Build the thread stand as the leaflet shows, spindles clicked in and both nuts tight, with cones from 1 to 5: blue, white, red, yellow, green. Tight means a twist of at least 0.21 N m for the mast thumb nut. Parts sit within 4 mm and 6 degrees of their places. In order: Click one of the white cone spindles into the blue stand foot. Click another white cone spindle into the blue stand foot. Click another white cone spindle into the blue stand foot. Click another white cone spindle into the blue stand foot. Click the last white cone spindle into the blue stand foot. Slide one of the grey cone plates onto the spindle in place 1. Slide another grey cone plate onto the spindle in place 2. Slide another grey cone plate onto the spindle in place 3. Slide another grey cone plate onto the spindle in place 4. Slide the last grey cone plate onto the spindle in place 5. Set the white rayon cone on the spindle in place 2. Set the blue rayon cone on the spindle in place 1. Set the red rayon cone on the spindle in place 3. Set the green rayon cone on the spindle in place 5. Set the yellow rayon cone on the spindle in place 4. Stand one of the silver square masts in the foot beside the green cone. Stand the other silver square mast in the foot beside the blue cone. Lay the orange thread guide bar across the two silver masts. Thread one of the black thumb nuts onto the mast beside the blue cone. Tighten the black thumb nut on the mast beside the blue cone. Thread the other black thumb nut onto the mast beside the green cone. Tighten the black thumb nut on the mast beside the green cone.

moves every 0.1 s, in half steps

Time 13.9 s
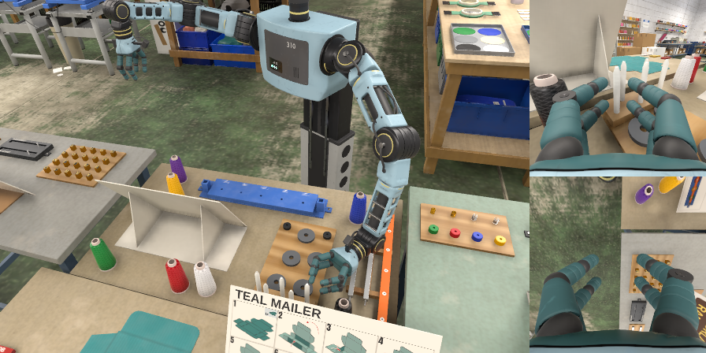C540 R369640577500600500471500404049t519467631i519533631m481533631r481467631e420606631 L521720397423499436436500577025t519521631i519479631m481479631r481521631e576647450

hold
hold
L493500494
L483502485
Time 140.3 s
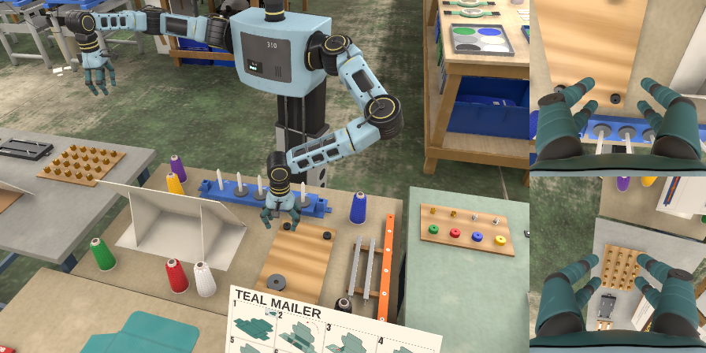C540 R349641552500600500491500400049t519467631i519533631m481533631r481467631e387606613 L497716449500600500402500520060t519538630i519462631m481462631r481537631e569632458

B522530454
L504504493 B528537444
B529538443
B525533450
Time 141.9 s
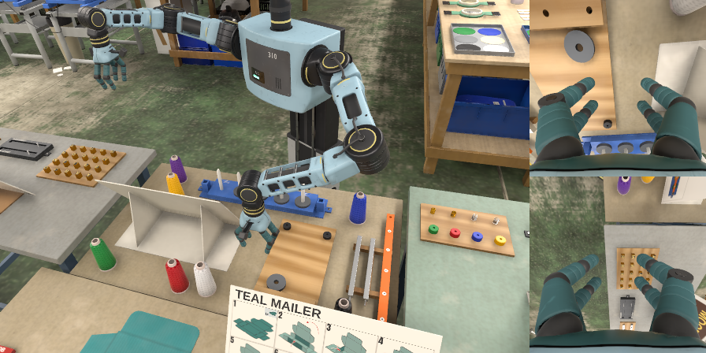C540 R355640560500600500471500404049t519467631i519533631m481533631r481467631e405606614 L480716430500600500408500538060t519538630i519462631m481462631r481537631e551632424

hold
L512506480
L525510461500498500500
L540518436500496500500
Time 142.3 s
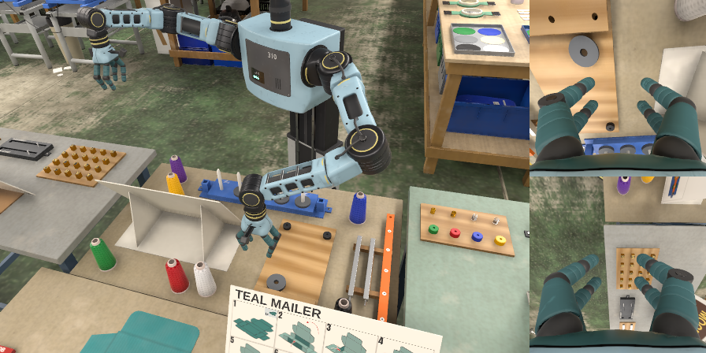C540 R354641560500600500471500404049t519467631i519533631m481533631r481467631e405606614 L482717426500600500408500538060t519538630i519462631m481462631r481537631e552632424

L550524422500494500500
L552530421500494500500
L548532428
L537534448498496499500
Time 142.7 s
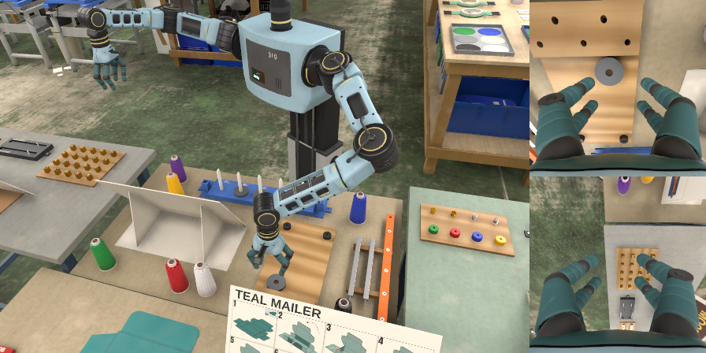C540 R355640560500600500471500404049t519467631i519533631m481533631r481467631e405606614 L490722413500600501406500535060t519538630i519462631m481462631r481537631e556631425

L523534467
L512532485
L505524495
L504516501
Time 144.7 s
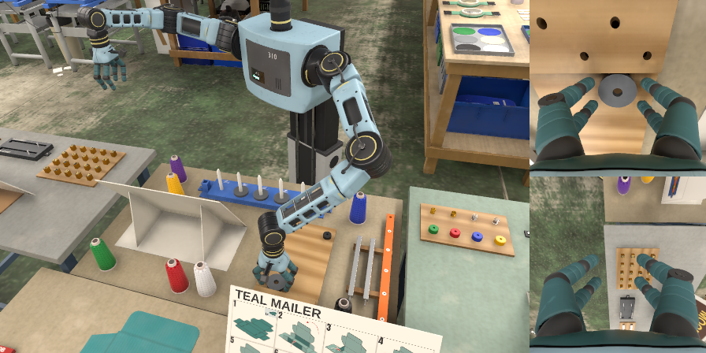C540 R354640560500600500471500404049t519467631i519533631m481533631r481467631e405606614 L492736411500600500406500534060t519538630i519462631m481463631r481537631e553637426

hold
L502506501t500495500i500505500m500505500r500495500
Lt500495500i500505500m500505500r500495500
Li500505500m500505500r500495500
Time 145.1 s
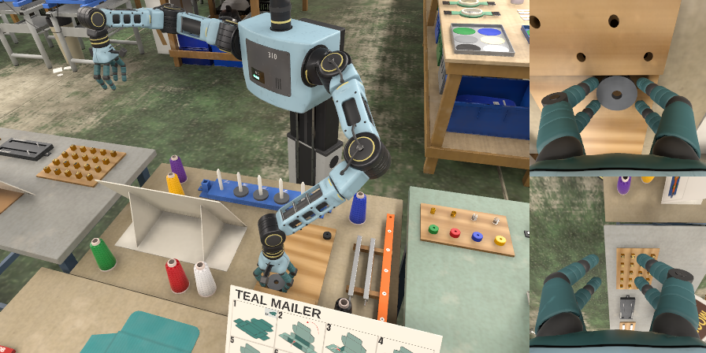C540 R355640560500600500471500404049t519467631i519533631m481533631r481467631e405606614 L492737411500600500406500534047t519531630i519468631m481467631r481534631e552638426

Lt500496500i500505500r500495500
Lt500496501i500505500m500505500r500495500
Lt500501501i500505500m500501500r500495500
Li500499500r500495500
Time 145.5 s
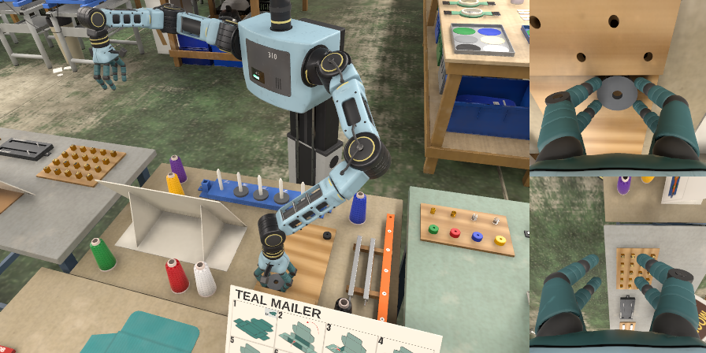C540 R354640560500600500471500404049t519467631i519533631m481533631r481467631e405606614 L492737411500600500406500534042t519530631i519472631m481468631r481530631e552638426

Li500499500r500495500
Lr500495500
hold
Lt500499500i500501500r500499500
Lt500494499i500508499m500508499r500492499
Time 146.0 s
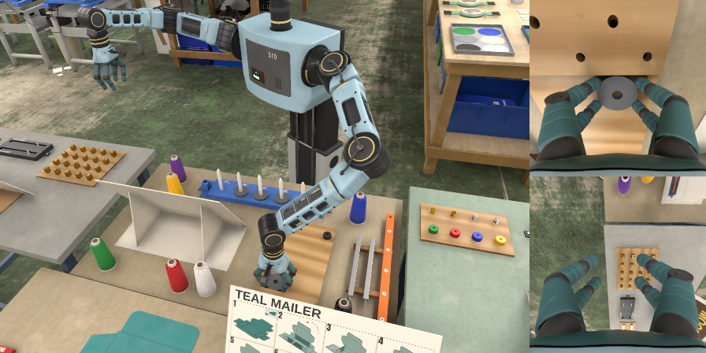C540 R354641560500600500471500404049t519467631i519533631m481533631r481467631e405606614 L491737411500600500406500534043t519530631i519471631m481468631r481529631e552638426

L504500501t500490497i500515496m500515497r500485496
L504490501t500487496i500519494m500520495r500480494
L503474503t500489497i500517495m500517496r500480494
L503454513
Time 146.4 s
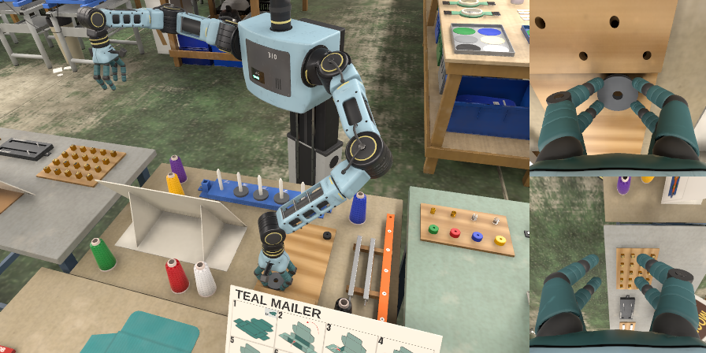C540 R354640560500600500471500404049t519467631i519533631m481533631r481467631e405606614 L492735411500600500406500534036t519526630i519474630m481472631r481527631e553637426

L504442532t499491498
L502438561
L495442586
L488450607e505486497
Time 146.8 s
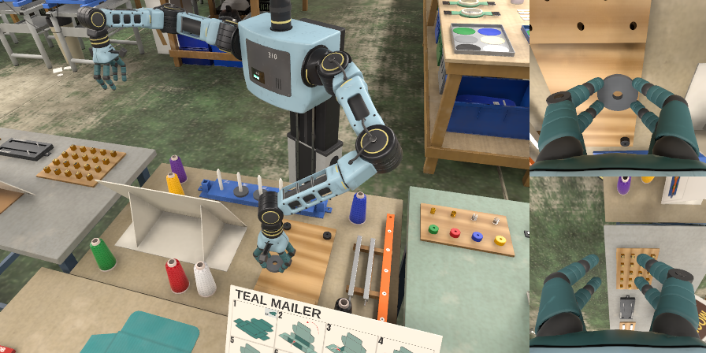C540 R355640560500600500471500404049t519467631i519533631m481533631r481467631e405606614 L491725421500600499406500534036t519526630i519474630m481472631r481527631e558633426

L479456617r500482495e491492495
L472460621
L465462623
L459464621
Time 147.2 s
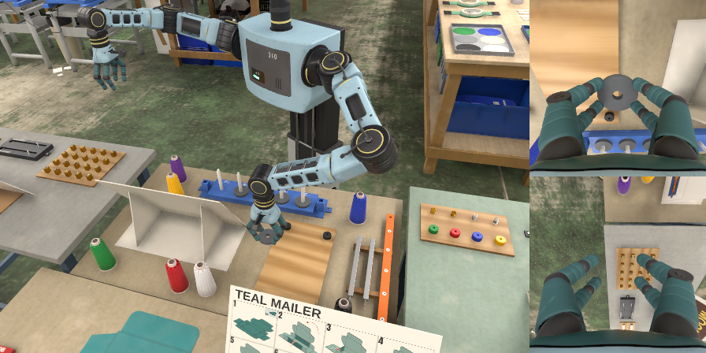C540 R354640560500600500471500404049t519467631i519533631m481533631r481467631e405606614 L486718442500600499406500534036t519526630i519474630m481472631r481527631e556632425

L455466620
L453468620
L449470619
L448470616
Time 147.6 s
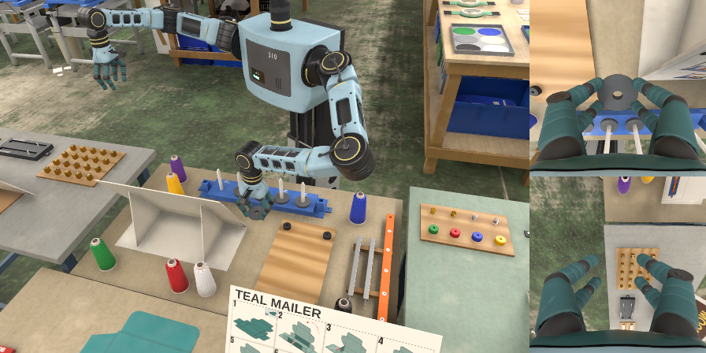C540 R354640560500600500471500404049t519467631i519533631m481533631r481467631e405606614 L477712462500600499406500534036t519526630i519474630m481472631r481527631e543637425

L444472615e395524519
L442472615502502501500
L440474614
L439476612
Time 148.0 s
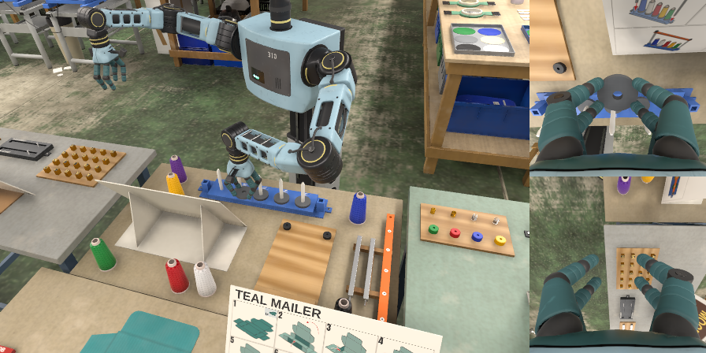C540 R354641560500600500471500404049t519467631i519533631m481533631r481467631e405606614 L467708482500600500406501535036t519526630i519474630m481472631r481527631e524641430

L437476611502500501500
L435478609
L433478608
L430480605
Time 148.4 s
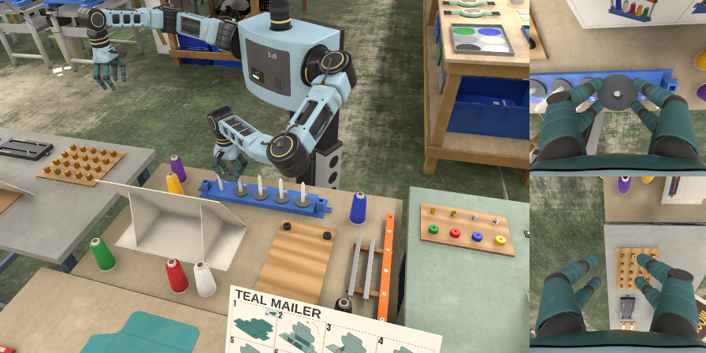C540 R354641560500600500471500404049t519467631i519533631m481533631r481467631e405606614 L455704501501600500406501535036t519526630i519474630m481472631r481527631e506645441

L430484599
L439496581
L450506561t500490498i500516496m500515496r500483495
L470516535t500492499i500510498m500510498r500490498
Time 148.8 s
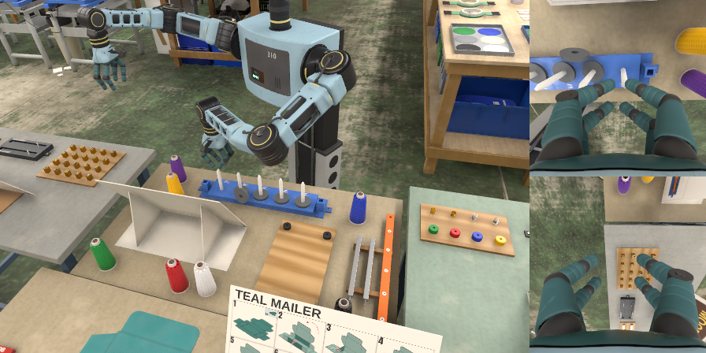C540 R354641560500600500471500404049t519467631i519533631m481533631r481467631e405606614 L444704515501600500406501535008t519515628i519491626m481488627r481509626e493645455

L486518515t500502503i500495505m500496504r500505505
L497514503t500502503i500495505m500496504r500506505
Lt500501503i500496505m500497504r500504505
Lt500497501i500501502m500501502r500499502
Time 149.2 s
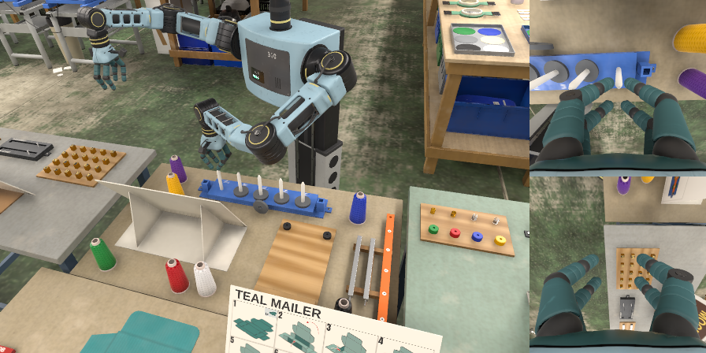C540 R354640560500600500471500404049t519467631i519533631m481533631r481467631e405606614 L443706516500600500406500535011t519515631i519488631m481486631r481512631e492646458

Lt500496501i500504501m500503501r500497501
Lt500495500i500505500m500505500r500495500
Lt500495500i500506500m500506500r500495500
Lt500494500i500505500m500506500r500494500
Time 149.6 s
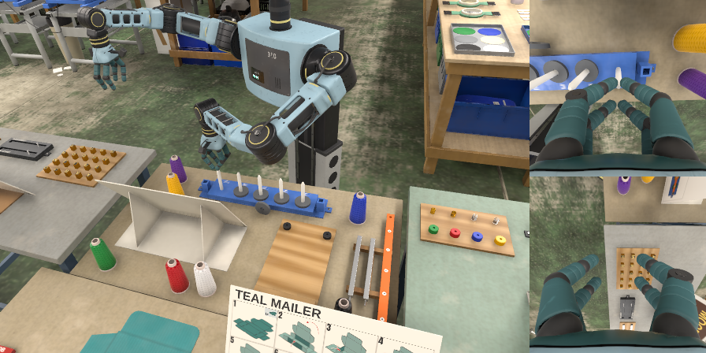C540 R354641560500600500471500404049t519467631i519533631m481533631r481467631e405606614 L442706516500600500406500535000t519510631i519493631m481491631r481507631e492646457

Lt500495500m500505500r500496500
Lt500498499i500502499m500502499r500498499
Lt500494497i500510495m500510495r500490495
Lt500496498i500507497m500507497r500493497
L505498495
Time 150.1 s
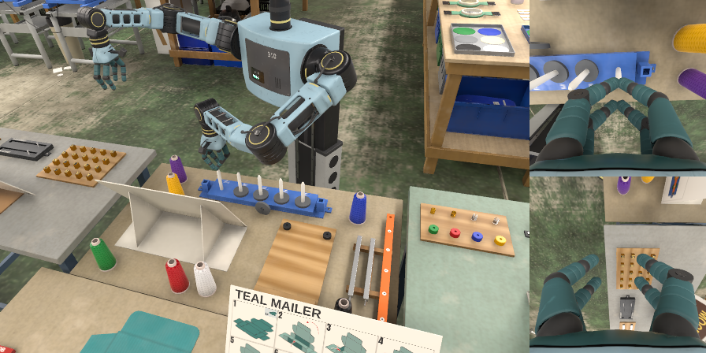C540 R354641560500600500471500404049t519467631i519533631m481533631r481467631e405606614 L442706516500600500406500535000t519507631i519495631m481493631r481505631e492646457

L514498479
L524496459
L536496437
L548498422
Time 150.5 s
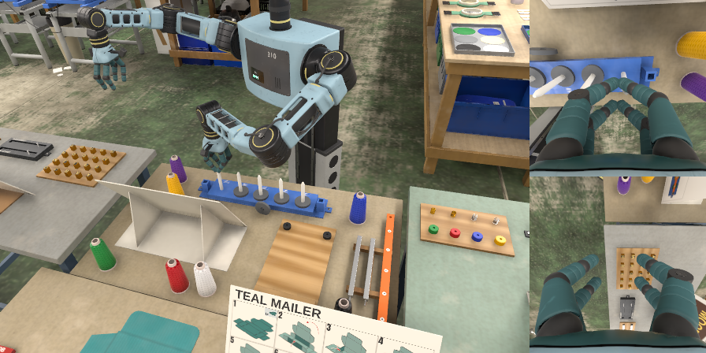C540 R354641560500600500471500404049t519467631i519533631m481533631r481467631e405606614 L445705511500600500406500535000t519507631i519495631m481493631r481506631e495646452

L564506418500502500500t500497499m500506498
L580516420498504499500
L592524428498506499500i500505497m500505497r500495497
L601530434499506498500m500505497
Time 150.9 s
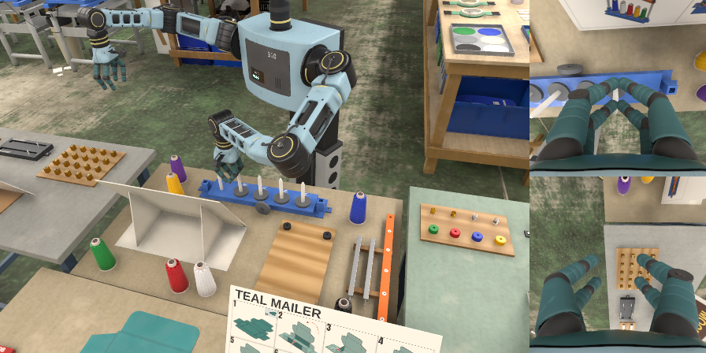C540 R354641560500600500471500404049t519467631i519533631m481533631r481467631e405606614 L457708497499600500407499536000t519507631i519495631m481493631r481506631e508645439

L600538446501506498500
L594544457i500505498m500505498
L585552469t500498499r500495498
L574554479
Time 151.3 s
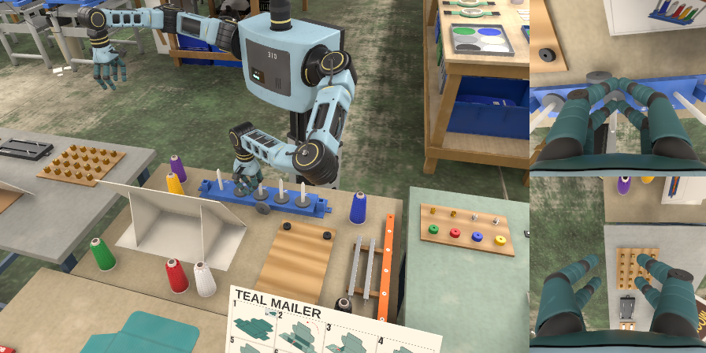C540 R354640560500600500471500404049t519467631i519533631m481533631r481467631e405606614 L473715489499600501408499539000t519507631i519495631m481493631r481506631e524645432

L558554487i500505498
L541550493
L524544496m500504498
L511538497
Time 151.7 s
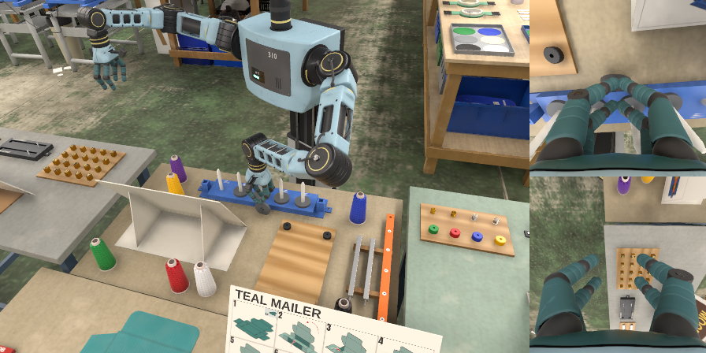C540 R354641560500600500471500404049t519467631i519533631m481533631r481467631e405606614 L481724487500600500408500539000t519508631i519495631m481493631r481506631e530648432

L503530495i500504498r500496498
L500524492
L497514487
L495508482
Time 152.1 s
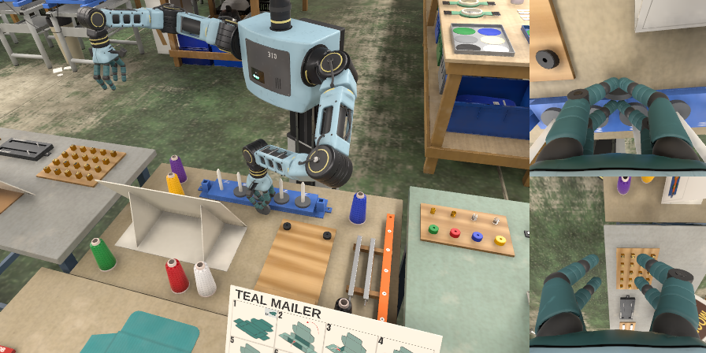C540 R354641560500600500471500404049t519467631i519533631m481533631r481467631e405606614 L481728485500600500408500539000t519508631i519495631m481493631r481506631e531649432

L491502479
L492500477t500499499i500503498m500503498r500497498
L492500477t500508500i500493500m500493500r500507500
L494502478t500523501i500476501m500477501r500524501
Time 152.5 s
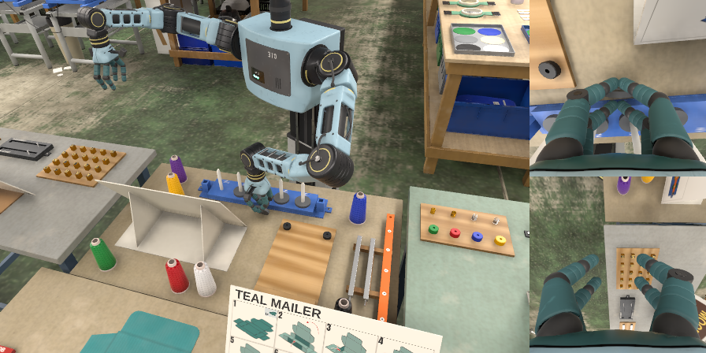C540 R354641560500600500471500404049t519467631i519533631m481533631r481467631e405606614 L479729482500600500408500539000t519509631i519494631m481492630r481507630e531648432

L493502479t500529501i500467501m500468501r500533501
L496500484t500524500i500472500m500473500r500528500
L498500491m500484499
Lt500505499i500493499r500507499
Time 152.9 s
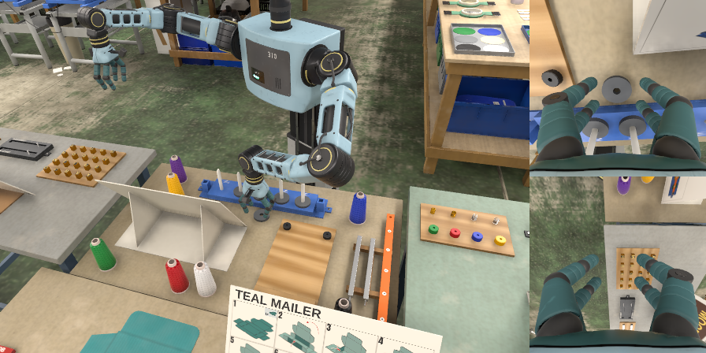C540 R354641560500600500471500404049t519467631i519533631m481533631r481467631e405606614 L478729479500600500408500539058t519538632i519463632m481463631r481537631e532647431

L501500498m500498500r500502500
hold
Lt500499500
Lm500501500r500499500
Li500501500
hold
Lm500501500
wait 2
L506504508
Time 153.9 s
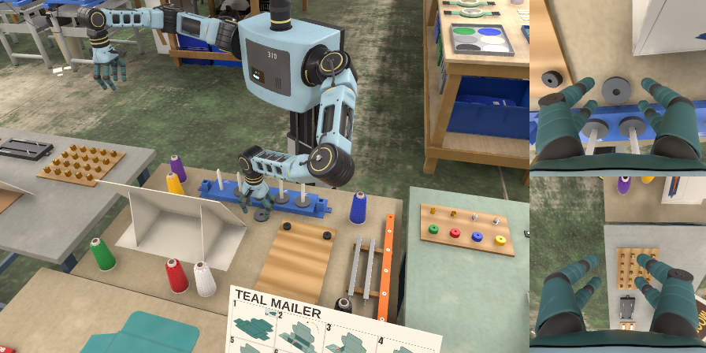C540 R354641560500600500471500404049t519467631i519533631m481533631r481467631e405606614 L478729479500600500408500539061t519539631i519462631m481461631r481539631e532647431

L510512515
L515524521498502499500
L515534523
L514538518
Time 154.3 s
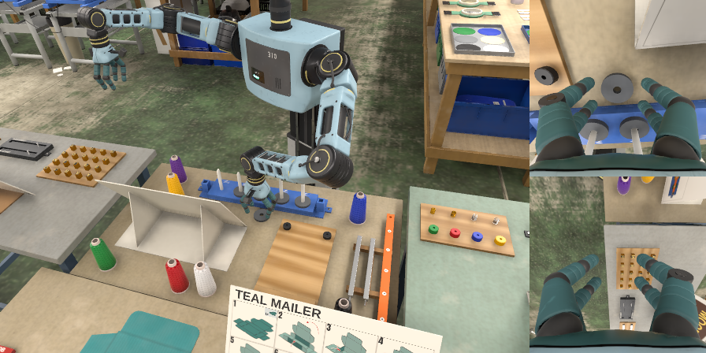C540 R354641560500600500471500404049t519467631i519533631m481533631r481467631e405606614 L480733482500600500408501540061t519539631i519462631m481462631r481539631e531649433

L509540511499500502500
L507534506
L504526501t500495500i500505500m500505500r500495500
hold
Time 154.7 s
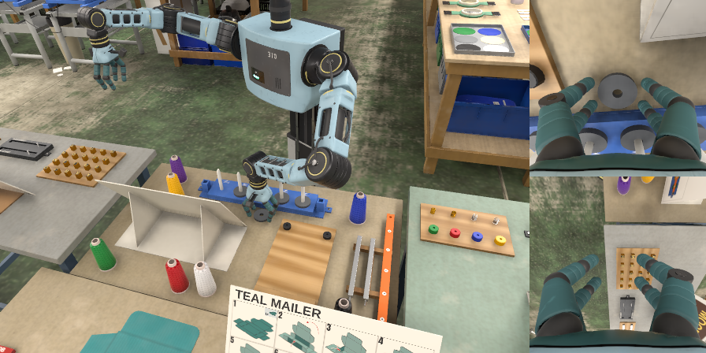C540 R354641560500600500471500404049t519467631i519533631m481533631r481467631e405606614 L480739483500600499408500540059t519538631i519462631m481462631r481538631e530652435

Lt500495500i500505500m500505500r500495500
Lt500495500i500505500m500505500r500495500
Lt500495500i500505500m500505500r500495500
Lt500495500i500505500m500505500r500495500
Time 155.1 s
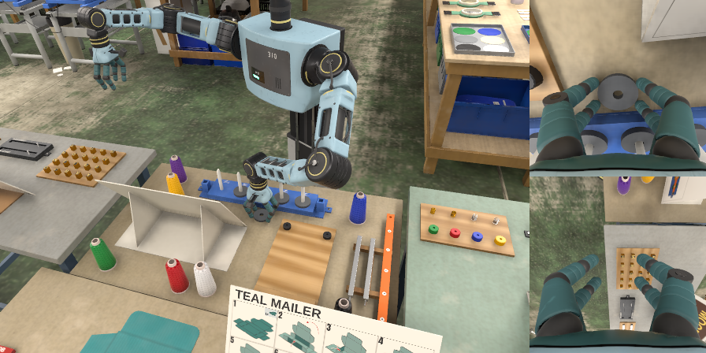C540 R354641560500600500471500404049t519467631i519533631m481533631r481467631e405606614 L481739483500600500408500540047t519531631i519468631m481467631r481533631e531653435

Lt500495500i500505500m500505500r500495500
Lt500495500i500505500m500505500r500495500
L502502501t500498500i500505500m500505500r500495500
Lt500501500i500501500m500501500r500498500
Lt500495498i500507498m500508498r500493498
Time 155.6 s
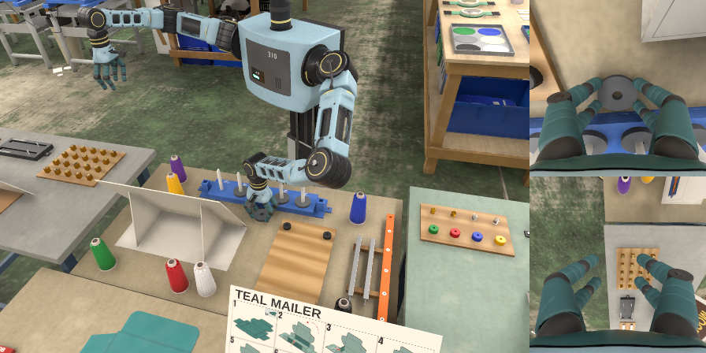C540 R354641560500600500471500404049t519467631i519533631m481533631r481467631e405606614 L481739483500600500408500540039t519528631i519472632m481469632r481530632e531653435

Lt500490497i500514496m500515496r500486496
Lt500486496i500520494m500520494r500480494
Lt500488497m500519495r500481495
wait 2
L502488501
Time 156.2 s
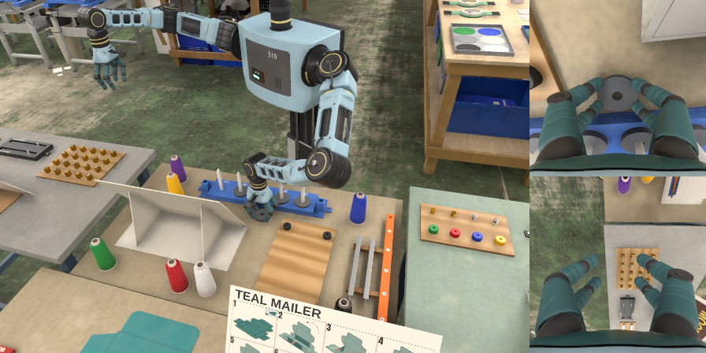C540 R354641560500600500471500404049t519467631i519533631m481533631r481467631e405606614 L481740483500600499408500540034t519525630i519474631m481471631r481528631e531653435

L500474500
L495456497500504500500
L487444494500510500500
L471436494500520500500
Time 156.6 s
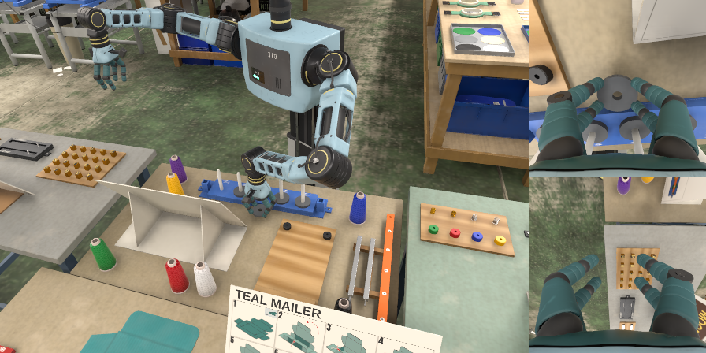C540 R354640560500600500471500404049t519467631i519533631m481533631r481467631e405606614 L479732483500600499410500543034t519525630i519474631m481471631r481528631e530650433

L453432498500528500500
L440434507500536500500
L431434517500542500500e431466504
L430436531500544500500
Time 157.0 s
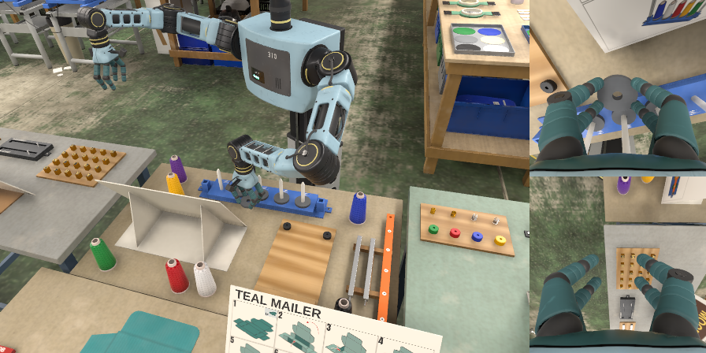C540 R354641560500600500471500404049t519467631i519533631m481533631r481467631e405606614 L468721484500600499421500561034t519525630i519474631m481471631r481528631e523645432

L428436545500544500500
L429438557502542501500
L430440568502542501500
L434444577502544501500
